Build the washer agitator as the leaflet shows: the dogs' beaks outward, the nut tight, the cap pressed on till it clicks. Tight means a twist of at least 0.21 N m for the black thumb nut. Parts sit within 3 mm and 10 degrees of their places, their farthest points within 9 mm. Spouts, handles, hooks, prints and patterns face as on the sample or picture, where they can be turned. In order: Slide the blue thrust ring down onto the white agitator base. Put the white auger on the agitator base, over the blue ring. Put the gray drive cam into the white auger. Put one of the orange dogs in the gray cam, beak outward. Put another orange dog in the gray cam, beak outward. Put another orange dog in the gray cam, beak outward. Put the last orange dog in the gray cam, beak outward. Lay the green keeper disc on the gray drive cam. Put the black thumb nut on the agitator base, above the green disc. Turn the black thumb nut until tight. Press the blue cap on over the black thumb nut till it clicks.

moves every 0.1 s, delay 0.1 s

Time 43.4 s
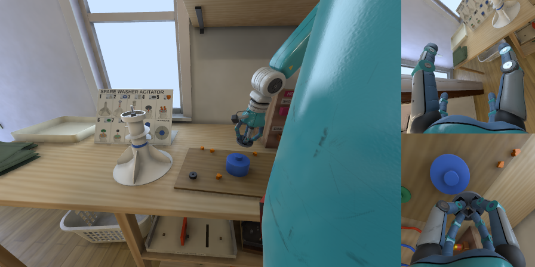C525 R538558367490597524531480593019t500484623i518500623m500517623r483500623e587451343 L400478219471548583596515524126t500573623i573500623m500427623r427500623e423461103 E443526

R453473507507496503500
R452473506506497503500
R452474506505496502500
R452474505504496501500e482519516
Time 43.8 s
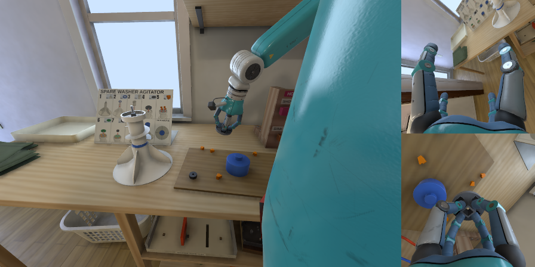C525 R517547370484593533527472592019t500484623i518500623m500517623r483500623e584457348 L400478219471548583596515524126t500573623i573500623m500427623r427500623e423461103 E443526

R451474505502496500500
R450475504501496500500
R451477502499496499500
R451476501498495498500
